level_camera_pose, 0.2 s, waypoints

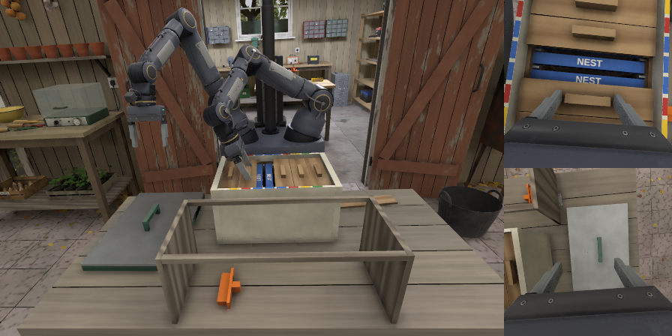R -357 298 859, -1 97 -26, -100 0 4, 92. L -37 423 878, 41 91 -1, -3 0 -100, 92. Base. Camera 639, -2 43 90, 100 5 0
R411575465499597474400500504092 L491606469541591499497500400092 B500500500

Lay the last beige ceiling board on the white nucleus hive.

L491588469541591499497501400092 B501500500
